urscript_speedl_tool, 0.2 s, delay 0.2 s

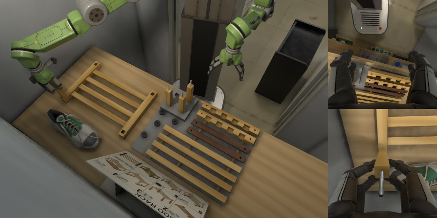R -564 896 630, -1 100 0, 84 1 -54, 19, tips 18 -17 146, 18 18 146, -18 6 142, -18 -6 142. L 253 885 689, 0 100 0, 96 0 -29, 126, tips 18 74 147, 18 -74 147, -18 -74 147, -18 74 147. Base. Camera 1024, -4 87 49, 100 4 0

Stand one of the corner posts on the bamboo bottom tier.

speedl(in_tool([0.000, 0.000, 0.000, 0.00, 0.00, 0.00]), a=5) # right
rq_move(206) # right
set_thumb([0.000, -0.009, 0.001]) # right
set_index([0.000, 0.006, 0.003]) # right
set_middle([0.000, 0.009, 0.002]) # right
set_ring([0.000, -0.009, 0.002]) # right
speedl(in_tool([-0.001, -0.002, 0.000, 0.00, 0.00, 0.00]), a=5) # left
rq_move(0) # left
set_thumb([0.000, 0.000, 0.000]) # left
set_index([0.000, 0.000, 0.000]) # left
set_middle([0.000, 0.000, 0.000]) # left
set_ring([0.000, 0.000, 0.000]) # left
set_base([0.000, 0.000, 0.00])
